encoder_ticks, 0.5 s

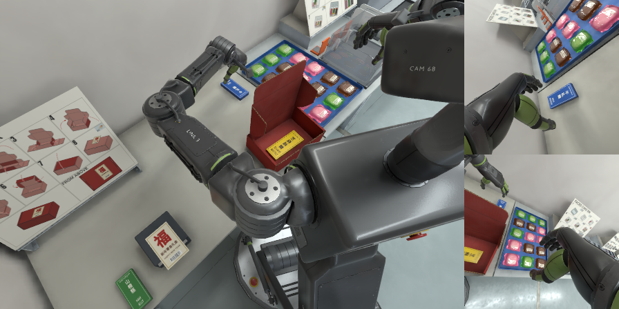R joints 83 62 -50 127 78 -96 49, 418 -230 1133, 0 0 -100, 98 17 0, 60, tips 15 9 124, 21 84 125, 4 85 125, -12 85 122, -28 87 109. L joints 79 31 -86 75 70 -47 -8, 642 113 930, 23 16 -96, -62 78 -2, 83, tips 15 2 124, 21 -96 125, 4 -96 125, -13 -97 122, -28 -97 106. Torso joints 434. Base. Camera -68 300 1597, 47 -12 -87, -24 -97 0
2988,2749,1481,3489,2930,952,2602,60,15,9,124,21,84,125,4,85,125,-12,85,122,-28,87,109,2952,2397,1072,2903,2846,1515,1961,83,15,2,124,21,-96,125,4,-96,125,-13,-97,122,-28,-97,106,434,0,0,2048

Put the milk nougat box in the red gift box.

2988,2750,1482,3491,2931,951,2604,61,15,9,124,21,84,125,4,84,126,-12,85,122,-27,87,109,2902,2252,1102,2629,2968,1585,1637,83,15,2,124,21,-96,125,4,-96,125,-13,-96,121,-28,-97,106,434,0,0,2048
